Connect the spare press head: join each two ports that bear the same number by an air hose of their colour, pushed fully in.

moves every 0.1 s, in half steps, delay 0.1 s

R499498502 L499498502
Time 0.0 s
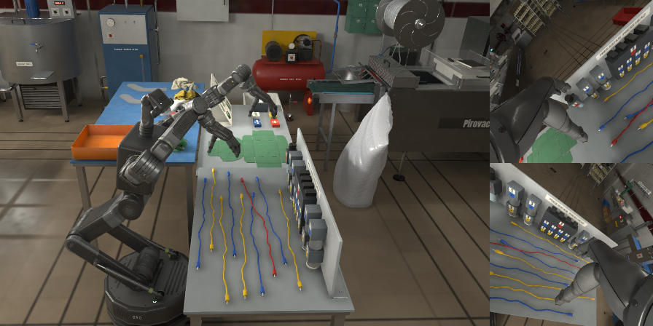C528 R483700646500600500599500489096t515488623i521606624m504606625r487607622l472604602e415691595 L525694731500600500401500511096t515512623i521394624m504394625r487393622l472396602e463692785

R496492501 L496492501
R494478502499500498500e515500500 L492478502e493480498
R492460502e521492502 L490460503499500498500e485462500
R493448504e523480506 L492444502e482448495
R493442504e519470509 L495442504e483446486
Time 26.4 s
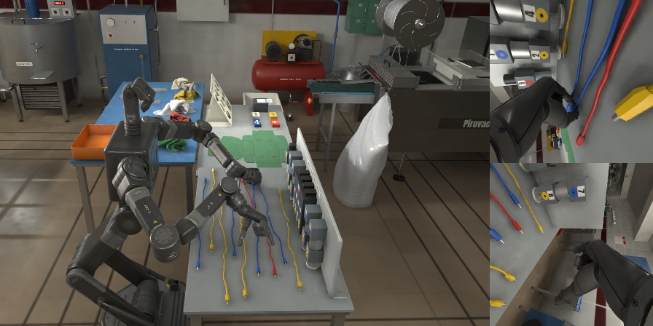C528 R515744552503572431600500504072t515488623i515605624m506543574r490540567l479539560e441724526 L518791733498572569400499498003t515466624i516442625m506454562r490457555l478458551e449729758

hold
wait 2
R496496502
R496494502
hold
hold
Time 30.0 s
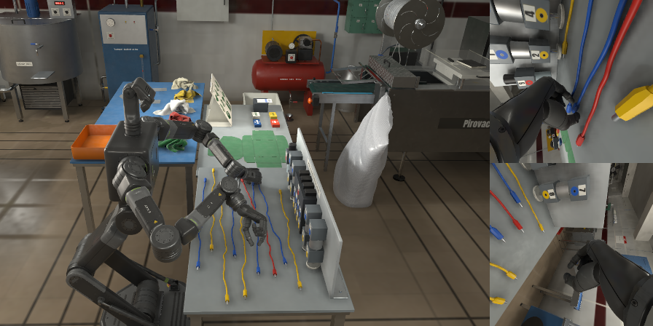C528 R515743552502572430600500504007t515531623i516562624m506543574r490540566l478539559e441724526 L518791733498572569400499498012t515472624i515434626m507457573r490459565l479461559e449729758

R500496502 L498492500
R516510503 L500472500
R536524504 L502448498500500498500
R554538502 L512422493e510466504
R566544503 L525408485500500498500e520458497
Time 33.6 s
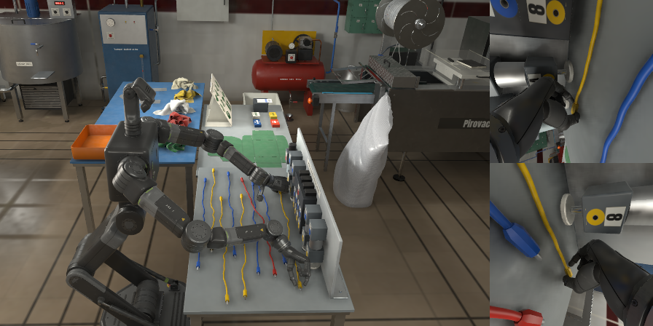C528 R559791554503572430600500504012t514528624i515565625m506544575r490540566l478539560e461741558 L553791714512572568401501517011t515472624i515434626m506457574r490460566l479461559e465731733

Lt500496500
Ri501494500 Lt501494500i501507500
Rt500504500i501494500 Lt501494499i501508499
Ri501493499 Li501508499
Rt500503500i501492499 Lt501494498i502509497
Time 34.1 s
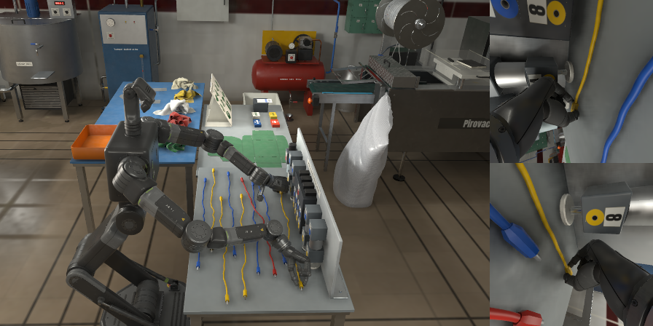C528 R559791554503572430600500504004t515533624i515561626m506543575r490540566l478539560e461741558 L553791714512572568401501517003t515467625i515440627m506457574r490460566l479461559e465730732

Rt501505498i502491497 Lt502482494i504521492m500500497r500500498l500500498
Rt502518494i504479492m500500497r500501498l501501498 Lt503470487i506531484r500500497
Rt503529487i506469485r500500497 Lt504467484i506534482l501500497
Rt504532485i506467483m500500497l501501497 Lt504467484i506534482m501500497r500500497
Ri506467482m500500497r500500497 Lm501500497r500500497l501499497
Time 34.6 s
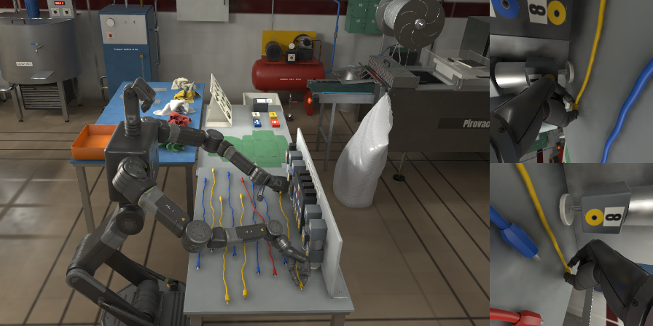C528 R559791554503572430600499504001t515535624i516559626m506544572r490540564l479540557e461741558 L554791714512572568401501517001t514465624i516442626m506457571r490460563l479461557e465730733

Rm500500497r500500497l500500498 Lt506468485m500500497
Rm500500497r500500497l500500498 Lm500500497r500500497l500500498
Rm500500497r500500497l500500498 Lm500500497l500500498
Lm500500497r500499497l500500498
Rm500500497r500501497l500501498 L496488502
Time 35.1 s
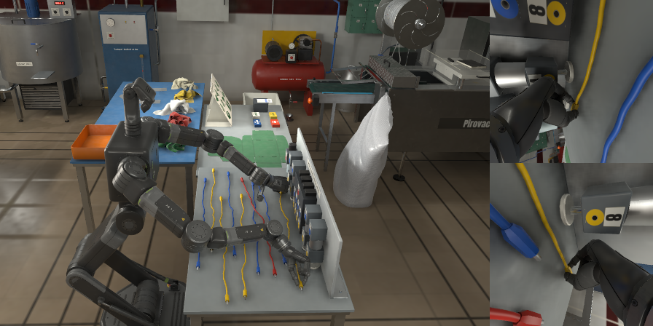C528 R559791554503572430600500504001t515536624i516559626m506544568r490540560l479540554e461741558 L553791714512572568401501517001t514465624i516442626m507456566r490460559l479460553e465730732

L492466502m500500497r500499498l500499498
Rm500500497r500501498l500501498 L482456501t506471487i506530485
L464468500t505478491i504523490m500499497r499499498
Rm500501498r499501498l500501498 L460496500t504485495i503517494l500499499e489494526
L474520501m500499499
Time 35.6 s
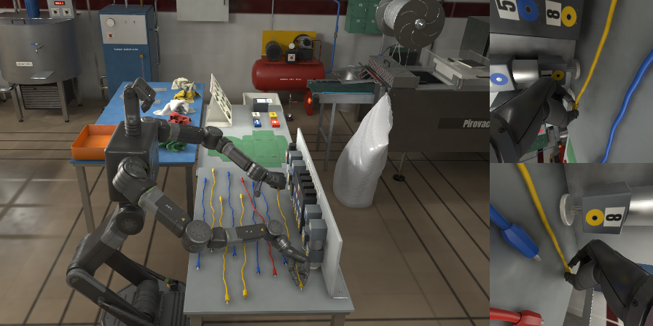C528 R559791554503572430600500504001t515536624i516559626m507544564r490541557l478541552e461741557 L549785714512572568401501517001t515465624i517442626m507456563r490459556l479459551e464728737

L492530500r500498499
Rm500500499r500502499 L498526500
L500514500
hold
hold
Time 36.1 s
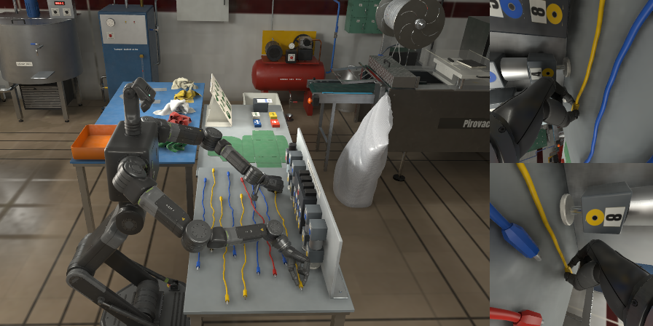C528 R559791554503572430600500504001t515536624i516559626m507545563r490543556l478542551e461741558 L547791714512572568401500517002t515466624i517442626m507455562r490457555l478458551e463730737

hold
L498496500t502492497i501509497
Lt500501500i500501500
L498496502i500499500
L498496502t500501500i500498500
Lt500501500i500498500
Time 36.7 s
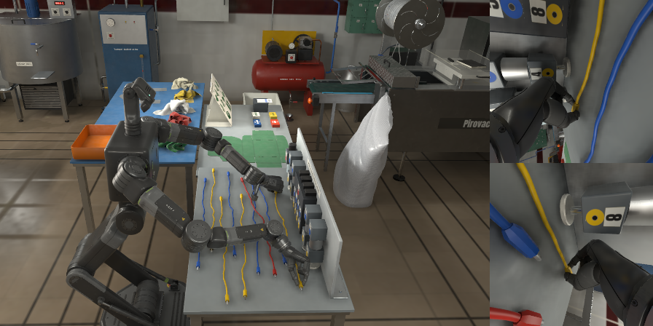C528 R559791554503572430600500504001t515536624i516559626m507545563r490543555l478542551e461741558 L547791714512572568401500517006t515468625i517440626m507455562r490457555l478458551e463730738

L498494500t500502500i500497500
L500486500500494500500t500506500i499493499m500501504r500502504l500501503
L500478500500488500500t500504500i499494499r500501503
L502464498500480500500t500502500i499496499m500501508r500502507l501502506
L502456500500476500500i499499500m500500505r500501504l500501503
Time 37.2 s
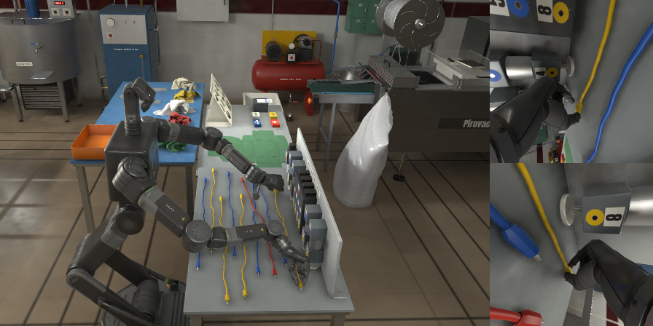C528 R559791554503572430600500504001t515536624i516559626m507545563r490543555l478542551e461741558 L547787714507572569400500509013t515473625i516434625m507456567r490458559l478460554e464729736

L502458498500478500500
L500470500500484500500m500500502r500500502l500500502
L498480500500490500500i500501500m500500502r500500502
Rt506531485i507467483 L498488500r500500502
L500494500500498500500m499500502r500500502l501500502
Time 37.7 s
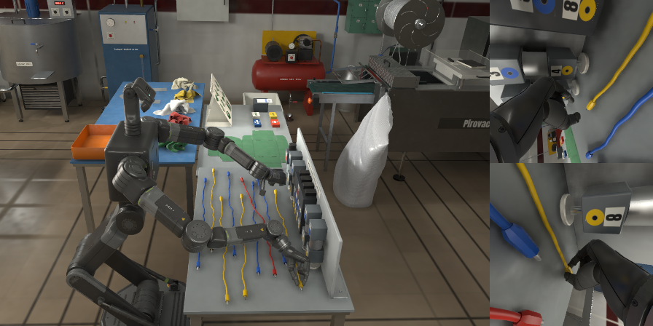C528 R559791554503572430600500504001t515536624i516559626m507545563r490543555l478542551e461741558 L547780714498572569400500497012t515473625i515434626m507456572r490459564l478461558e466727732

L500496502m499500502r500500502
hold
Lm500500502r500501501l500500501
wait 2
L498510500
L498522500502502500500
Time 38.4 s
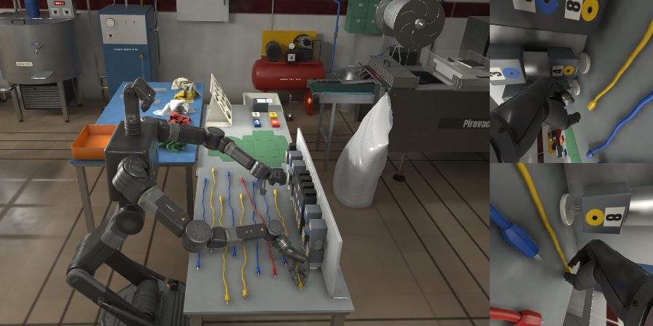C528 R559791554503572430600500504001t515536624i516559626m507545563r490543555l478542551e461741558 L547780714498572569400500496012t515473625i515434626m506457574r490460566l479461560e466727732

L496538500502504500500
L498544500500506500500e498516494
L498542500500504500500
L498530500
L498518500
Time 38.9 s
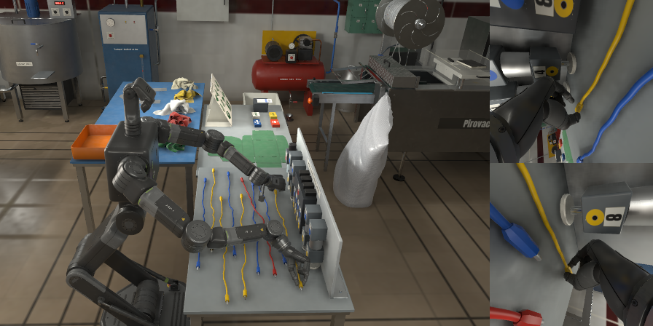C528 R559791554503572430600500504001t515536624i516559626m507545563r490543555l478542551e461741558 L547790714499572570400500499012t515473625i515434626m506457574r490460566l479461560e466731730

L498510502
hold
hold
Lt500497500i500504500
Lt500495500i500506500
hold
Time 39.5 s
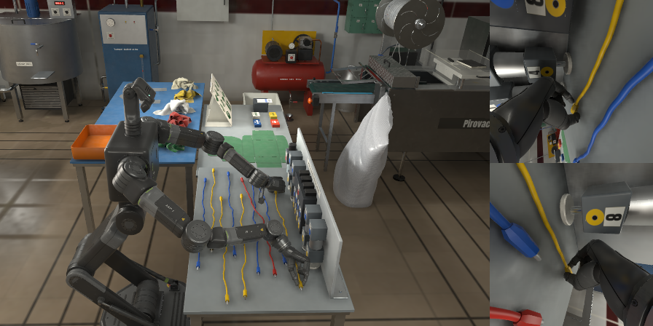C528 R559791554503572430600500504001t515536624i516559626m507545563r490543555l478542551e461741558 L547791714500572570400500499009t514470625i515435626m506457574r490460566l479461560e466731730

Lt501495500i501507500
Lt500495500i501508499
Lt500495500i501509499
Lt500499500i501506499
Lt502487495i503516494m500500498r500500499l500500499
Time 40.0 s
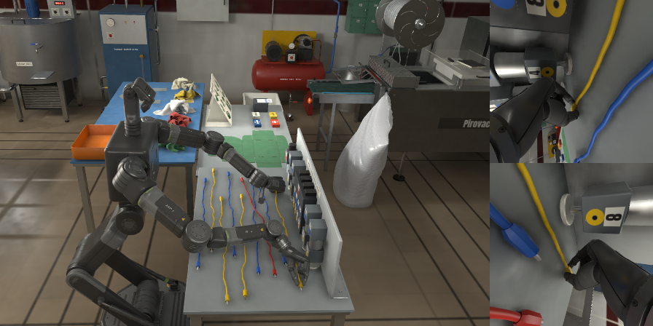C528 R559791554503572430600500504001t515536624i516559626m507545563r490543555l478542551e461741558 L547791714500572570400501499003t515466625i515439627m506457575r490460566l479461560e466731730

Lt503475489i505527487m500500497r500500497l501500497
Lt504466483i507534481
Lt504467484i506533482m500500497r500500497
Lm500500497r500500497l501500498
Lm500500497l500500498
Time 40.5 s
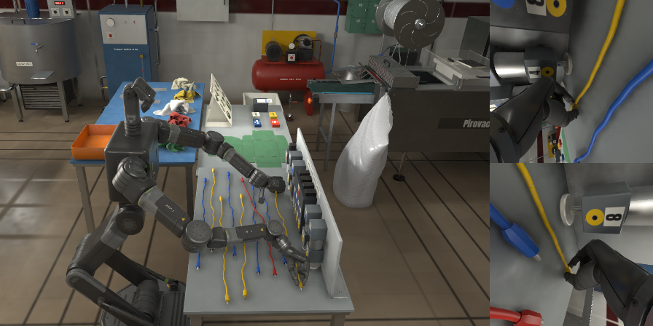C528 R559791554503572430600500504001t515536624i516559626m507545563r490543555l478542551e461741558 L547791714500572570400501499000t515464624i516441626m506456571r490460563l479461557e466731730

Lm500500497r500500497l500500498
Lt505469485i506534482m500500497r500500497l500500498
hold
R492488502e500490492 L492488500m500500497r500499497l500499498
R486462503 L486464497
R472430505500498500500t504528487i506470485 L474432495t504471487i505531485m500500497l500499498
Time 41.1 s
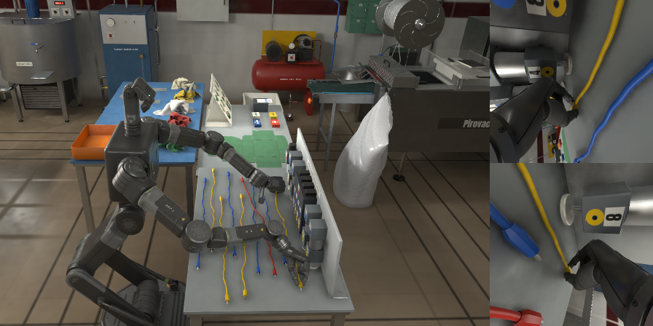C528 R558790554503572430600500504001t516536624i516558626m507545563r490543555l478542551e461740555 L547790714500572570400500499001t515464624i516441626m506456566r491460558l479460553e465730731

R450410506500496500500t502520492i504478491m500501499 L456412492500504500500t503479492i504523490m500500497r499499499l500499498
R428408505502494502500t500516494i503482493 L434408491500506502500t503484494i503519493r499499499e490458554
R412418504502490506500t501519493i504479492 L418416490500510506500t503481493i504522491m500499498l500499499
R400436504502488508500t501522491i504476489 L406434492500512508500t503477491i505525489r500498499
R390452501500486508500t502526489i504472487m500499500 L396452493498514508500t503474489i503529486m500499500
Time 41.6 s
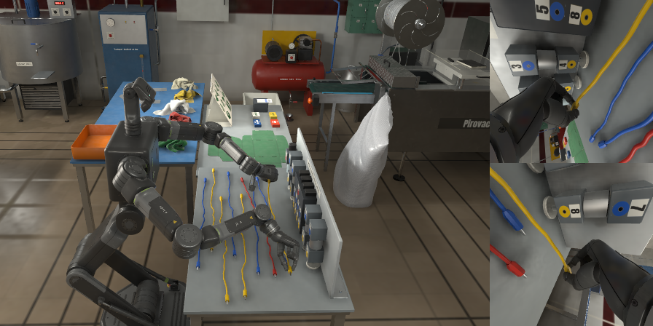C528 R543770555506573431599502510002t517535624i520559626m507546562r490543555l478542551e451734538 L533770711503572569400498505001t516465624i520441626m506456562r490459556l478459551e462721745

R386462503500482508500t504528487i501469484e433466427 L393462485498518508500t505471487i502531484
R383466509502478508500t507531485i505467482e427462431 L397466471498526510500t506468484i506533482e476484541
R401472520504472508500e434464443 L422470452498532508500e489482520
R430474533504464506500t505531485i507468483 L459476436498538504500i507533483
R472480547504460502500t503531485 L497484422498540502500t505469485
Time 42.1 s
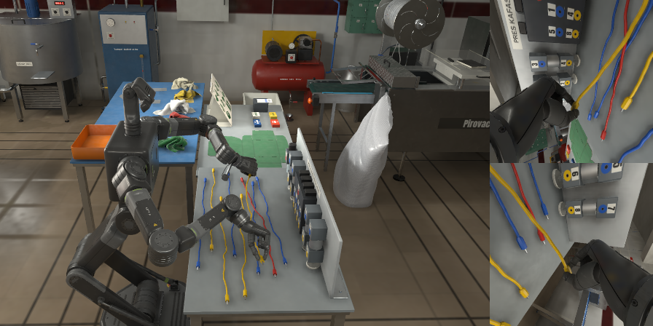C528 R517762558515574434595507530001t518535624i516558626m507545562r490543555l478542551e434726523 L510761704513574566404493527001t516464624i516441626m506455562r490457556l478458551e457718753

R509482556504460498500 L530486415498538500500t504472487i506530485
R535488560504460498500t500524490i505474488 L548490412496538498500t503479492i504523490
R547490562504460496500t499516494i503482493m500501500 L556494410496540496500e528494459
R549494560504460496500t499517494i503481493 L554500414496540496500t504476490i504526488e524494463
R545498558504458496500t500521492i504478491 L548504418496540498500t505473488i502530485
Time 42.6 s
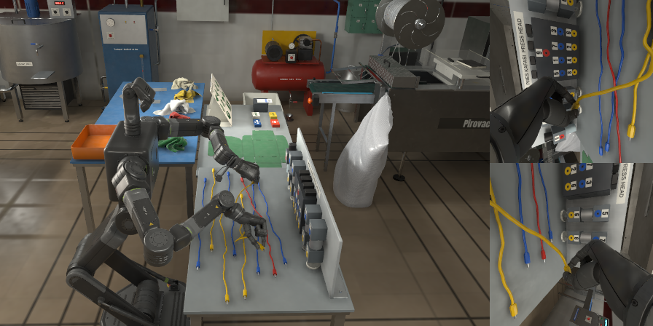C528 R522759571536575444581505558002t518535624i516558626m507545562r490543555l478542551e436726524 L519759683534574558417495555001t515464624i519441626m506455562r490457556l478458551e462717745

R542502556502458498500t501525490i505475489m500500501 L544510420494540498500t507470486i503532483
R536510554502458498500t502528488i506472487 L539514424494542500500t508468485i505533482
R532512551504458500500t502530486i506469484 L537520428496542500500
R530514547504460500500t503532485i507467483 L535522432496540500500t509468485
R528516545502460500500 L533526433496540500500e511504468
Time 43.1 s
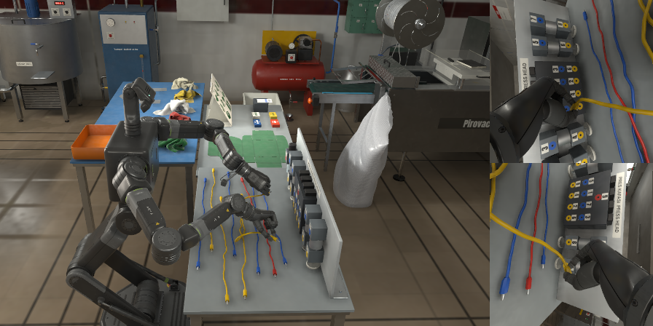C528 R534761586555576465552502585002t517535624i516558626m507545563r490543555l478542551e442728528 L532763661553575539444497582001t513464624i516442626m506455562r490457556l478458551e467719735

R526520545502458500500 L531528433496540502500e514500467
R526522543502458500500 L531532435496540502500e514500463
R528528543502458502500 L533536437498540502500
R536528542502460502500 L541538442498540502500
R544534542502462502500 L549542444498538502500
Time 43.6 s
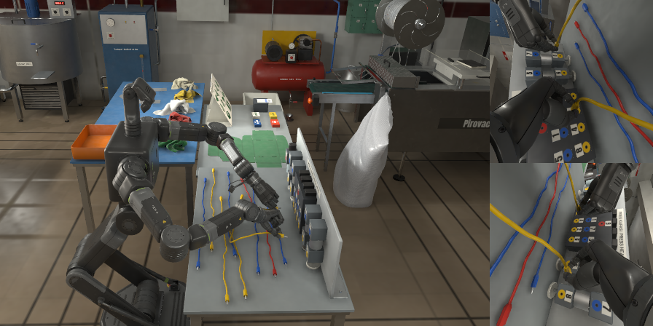C528 R541767597562577485522501597002t517535624i516558626m507545563r490543555l478542551e447728532 L540770644561577520471498596001t515465624i516442626m506455562r490457556l478458551e470719727

R548536538502466500500 L552542454496532502500
R549532528500476500500 L549534468496522500500
R541528518500484500500 L543526484496512498500
R528514509t501528488i505472487 L526516495i506532484
R512508505t500520492i504480491m500500499 L512508501500502500500
